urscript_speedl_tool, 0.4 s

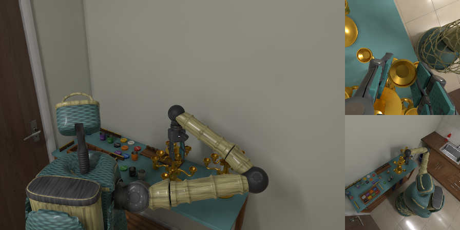R 59 878 1238, 5 99 -14, -94 0 -35, 42. Camera 1174, 2 46 89, 100 -4 0

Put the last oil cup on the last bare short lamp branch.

speedl(in_tool([-0.009, -0.015, 0.003, 0.00, 0.00, 0.00]), a=5)
rq_move(180)
